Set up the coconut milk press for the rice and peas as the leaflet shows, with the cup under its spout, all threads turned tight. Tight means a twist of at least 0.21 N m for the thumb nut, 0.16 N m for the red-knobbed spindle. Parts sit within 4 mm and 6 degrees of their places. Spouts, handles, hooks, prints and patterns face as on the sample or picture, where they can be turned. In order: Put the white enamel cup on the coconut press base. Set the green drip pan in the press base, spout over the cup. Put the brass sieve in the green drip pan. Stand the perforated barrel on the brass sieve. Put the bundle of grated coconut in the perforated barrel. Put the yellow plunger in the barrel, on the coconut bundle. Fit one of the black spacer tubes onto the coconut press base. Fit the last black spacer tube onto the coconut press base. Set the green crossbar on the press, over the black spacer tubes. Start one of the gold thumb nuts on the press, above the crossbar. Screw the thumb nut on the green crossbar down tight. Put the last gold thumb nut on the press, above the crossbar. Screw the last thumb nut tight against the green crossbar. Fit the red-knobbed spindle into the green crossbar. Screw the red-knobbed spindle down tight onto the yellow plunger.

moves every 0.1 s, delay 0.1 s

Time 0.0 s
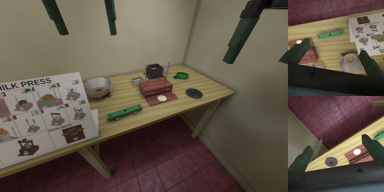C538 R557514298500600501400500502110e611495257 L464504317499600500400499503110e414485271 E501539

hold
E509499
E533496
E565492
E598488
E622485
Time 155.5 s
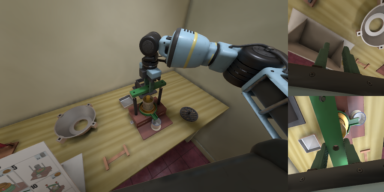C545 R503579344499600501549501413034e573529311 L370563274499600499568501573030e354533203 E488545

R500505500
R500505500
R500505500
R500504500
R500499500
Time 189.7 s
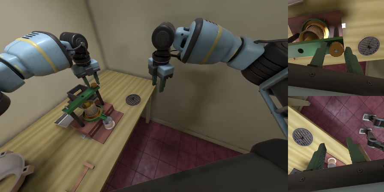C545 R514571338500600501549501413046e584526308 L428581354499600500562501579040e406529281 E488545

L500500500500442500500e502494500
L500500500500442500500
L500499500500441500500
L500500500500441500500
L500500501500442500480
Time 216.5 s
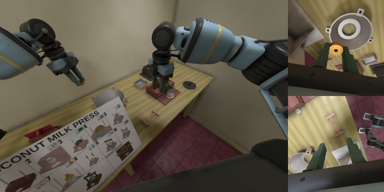C544 R514570338500600501549501413046e585526309 L420569346523597500502500600028e391534273 E488545

B521474452
B524469445
B525466440
B526465437
B526466438
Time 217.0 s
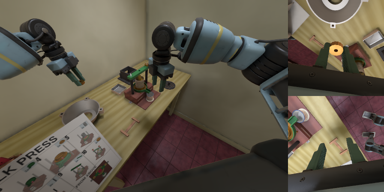C545 R514571337500600501549501413046e585526308 L420569346523597499502500600028e391534273 E488545

B524469443
B521473450
B517478459
B512484470
B507491483
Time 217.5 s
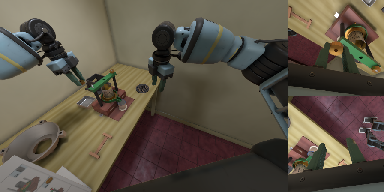C545 R514571337500600500549501413046e584526308 L420569345522597499502501600028e390534272 E488545

hold
hold
B500500500
L501500500500497500500
L502500501500494500500
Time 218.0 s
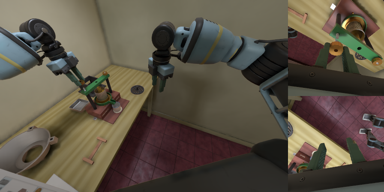C545 R514571337500600501549501413046e585526309 L420569346523597500502500600028e391534273 E488545

L499501500500493500500
L497500498500493500500
L498500499500493500500
L500500500500492500500
L500501499500492500500
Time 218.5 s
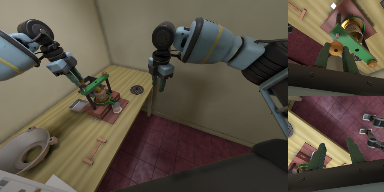C545 R514571337500600501549501413046e585526308 L420569345522597503489500599028e389535271 E488545

L499501499500493500500
L498500499500493500500
L499500499500492500500
L499500500500492500500
L499501500500493500500
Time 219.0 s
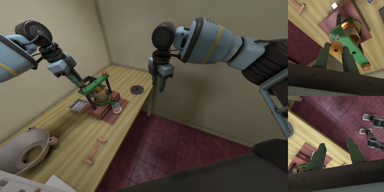C545 R514571337500600501549501413046e584526308 L419570345522597506474500597028e386535270 E488545

L499501499500493500500
L498501499500492500500
L498500500500492500500
L499501500500493500500
L500501499500493500500
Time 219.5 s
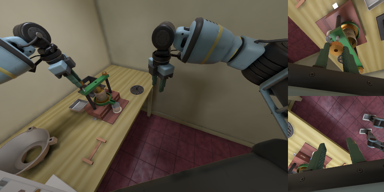C545 R514571337500600501549501413046e584526308 L418570345520597509460500592028e384536268 E488545

L500501499500492500500
L499501500500492500500
L499501501500492500500
L500501501500493500500
L500502500500493500500
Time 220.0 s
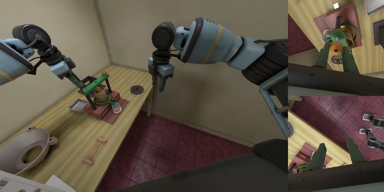C545 R514571337500600501549501413046e584526308 L418571345519597512447500585028e383536267 E488545

L500502500500492500500
L500501500500492500500
L500501500500493500500
L499502500500493500500
L499502501500493500500
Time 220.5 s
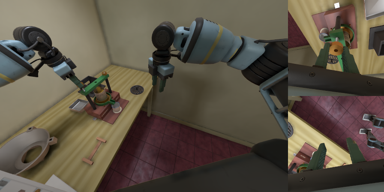C545 R514571337500600501549501413046e584526308 L418572345517597515435500576028e382536266 E488545

L499502501500493500500
L500503500500495500500
L500505499
L500506500
L500506500
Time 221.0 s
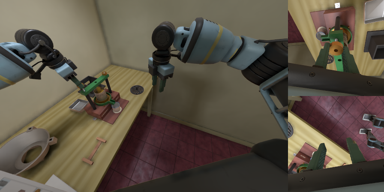C545 R514571337500600501549501413046e584526308 L418574345515597516428500569028e382537266 E488545

L500505500
L500505500
L500506500
L500500500
hold
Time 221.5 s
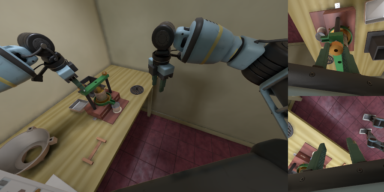C545 R514571338500600501549501413046e584526309 L418576345516597517428499570028e381538266 E488545

hold
hold
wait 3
L501501501
L502501501
L503501502
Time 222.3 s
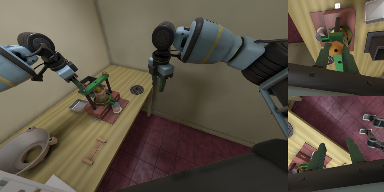C545 R514571337500600501549501413046e584526308 L418575345515597516428500570028e382538266 E488545

hold
L500501500
hold
hold
hold
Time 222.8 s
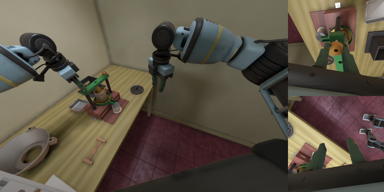C545 R514571337500600501549501413046e584526308 L419576345515597516428500570028e382538266 E488545

L500501500
L500503500
L500505500
L500505500
L500505500
L500506500
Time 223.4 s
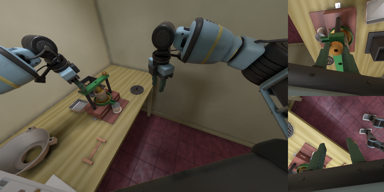C545 R514571337500600501549501413046e584526308 L419578345515597516428500570028e382539266 E488545

L500506500
hold
L500500500
hold
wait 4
L500500500500500500512
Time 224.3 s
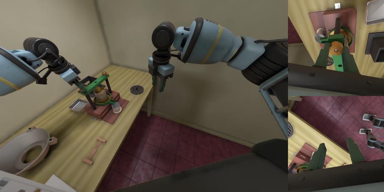C545 R514571337500600501549501413046e584526308 L419579345515597516428500570028e382540266 E488545

hold
hold
hold
L500500500498500502500
L500501499494500506500
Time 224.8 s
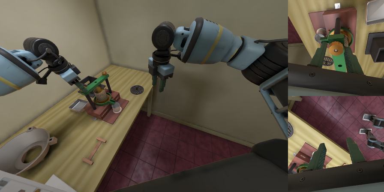C545 R514571337500600501549501413046e584526308 L419579345515597516428500570040e382540266 E488545

L500502499490500510500
L500502500489500511500
L500500500491500508500
L499500499495500504500
hold
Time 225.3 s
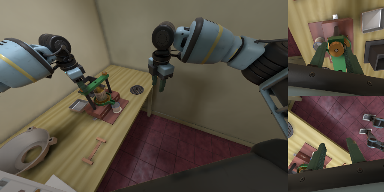C545 R514571337500600501549501413046e584526308 L418580345501600501428500570040e391536273 E488545

hold
L501500500501500500480
hold
L500500500
hold
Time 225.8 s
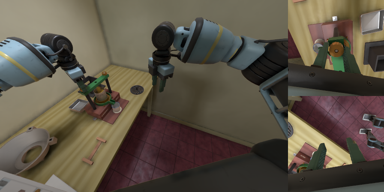C545 R514571337500600501549501413046e584526308 L418580345499600500428499570028e391536273 E488545

hold
hold
L500500500499525500490
L500500500499549500500
L500500500500557500500
L500500500500558500500
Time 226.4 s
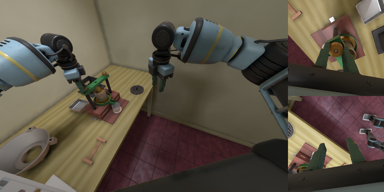C545 R514571337500600501549501413046e584526308 L418580345499600500468499595028e391536273 E488545

L500500501500558500500
L501500501500558500500
L501500501500558500500
L501500501500558500500
L501500501500558500500
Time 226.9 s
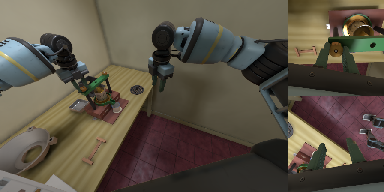C545 R514571337500600501549501413046e584526308 L418580345500600500570500571028e391536273 E488545

L501500501500555500500
L501500501500541500500
L501500501500527500500
L501500501500520500500
L501500501500519500500
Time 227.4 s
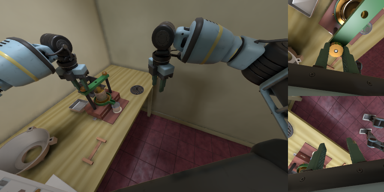C545 R514571337500600501549501413046e584526309 L418580345500600500600500500028e391536273 E488545

L501500501500519500500
L501500501500520500500
L501500501500533500500
L502500501501549500500
L502500501501556500500
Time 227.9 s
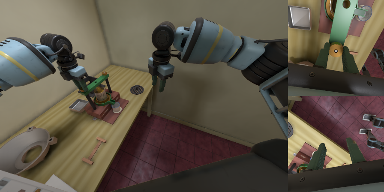C545 R514571337500600501549501413046e584526308 L418580345501600500587499451028e392536274 E488545

L502500500500558500500
L502500500500558500500
L502500500501559500500
L502500500501558500500
L502500500500558500500
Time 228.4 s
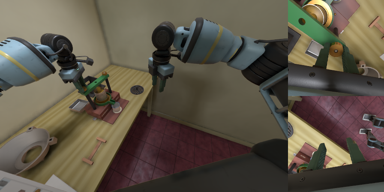C545 R514571337500600501549500413046e585526308 L418580345500600499495499400028e392536273 E488545

L502500500500558500500
L501500500500558499500
L501500500500559499500
L501500499500558500500
L501500500500558500500
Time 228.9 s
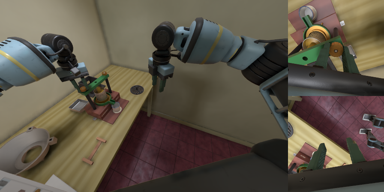C545 R514571337500600501549501413046e584526308 L418580345499600499409499460028e392536274 E488545

L501500500500555499500
L501500500500536500500
L501500500500514500500
hold
hold
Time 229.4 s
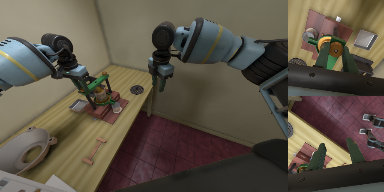C545 R514571337500600501549501413046e585526308 L418580345499600500403499524028e392536273 E488545

L501500500500499500512
hold
hold
hold
L499500500500498499500
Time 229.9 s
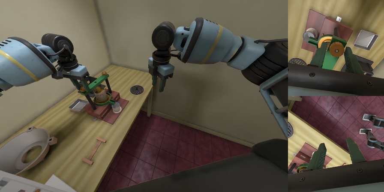C545 R514571337500600501549501413046e584526308 L419580345499600500403499523040e392536274 E488545

L499500500500479499500e499497499
L500500500500456500500
L501500500500446500500
L501501500500445500500
L500500500500444500500
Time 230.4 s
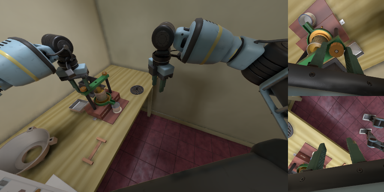C545 R514571338500600501549501413046e584526308 L419580345500600500408500460040e392535274 E488545

L500500500500444500500
L501500500500444500500
L501500500500444500500
L500500501500444500500
L500500501500444500500
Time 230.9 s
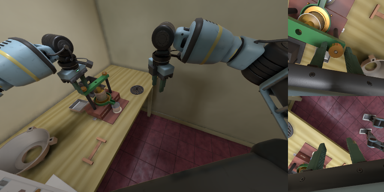C545 R514571338500600501549501413046e584526308 L419580345500600499491499400040e392536274 E488545

L500500500500444500500
L499500500500445500500
L499500500500444500500
L500500500500444500500e498497498
L500500500500444500500
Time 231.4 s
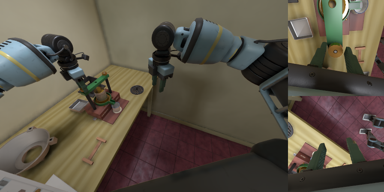C545 R514571338500600501549501413046e584526308 L419580345500600500583499444040e392537274 E488545

L499499501500444500500
L499499501500444500500
L500500500500444500500
L500501499500445500500
L500501499500444500500
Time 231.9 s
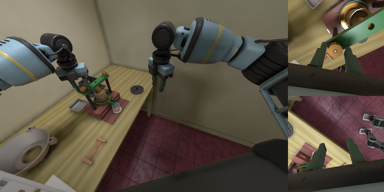C545 R514571337500600501549501413046e584526308 L418580345500600500589500546040e392535273 E488545

L500500500500444500500
L500500500500444500500
L500500500500444500500
L500500500500444500500
L500500499500444500500
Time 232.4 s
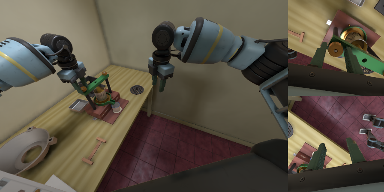C545 R514571337500600501549501413046e584526308 L418580345500600501502499600040e391536273 E488545

L500500499499444500500
L500500499499445500480
L500500500500459500500
L500500500500481500500
hold
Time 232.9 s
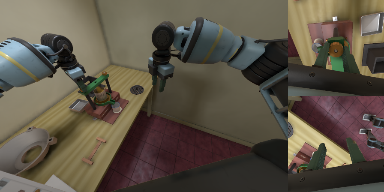C545 R514571337500600501549500413046e584526308 L418580345499600500423500564029e392537273 E488545

hold
L501500500500516500500
L500500500500538500500
L500500500500552500500
L500500500500556500500
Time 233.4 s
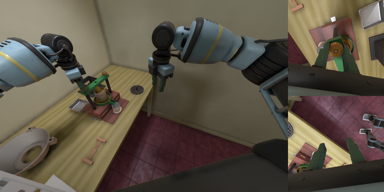C545 R514571337500600501549501413046e584526308 L418580345499600500451500587029e392537273 E488545

L500500501500556500500
L501500501500555500500
L501500501500555500500
L501500501500556500500
L501500501500556500500
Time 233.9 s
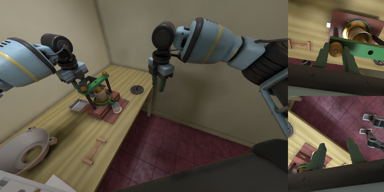C545 R514571337500600501549501413046e585526308 L418580345499600500553500585029e392537273 E488545

L501500501500556500500
L501500501500556500500
L501500501500556500500e501496501
L501500501500556500500
L501500501500556500500
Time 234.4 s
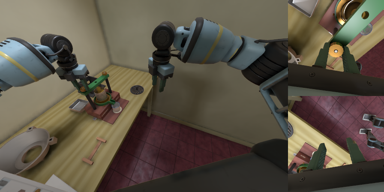C545 R514571337500600501549501413046e584526309 L418580345500600500600500495029e391536273 E488545

L502500501500556500500
L502500501500556500500
L502500500500556500500
L502500500500556500500
L502500500500556500500
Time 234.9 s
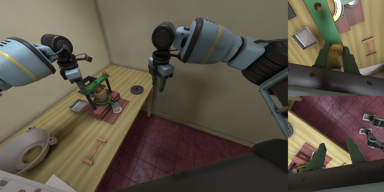C545 R514571337500600501549500413046e585526308 L418580345500600500544500410029e392536273 E488545

L502500500500556500500
L502500500500556500500
L502500500500556500500
L501500500500556500500
L501500500500556500500
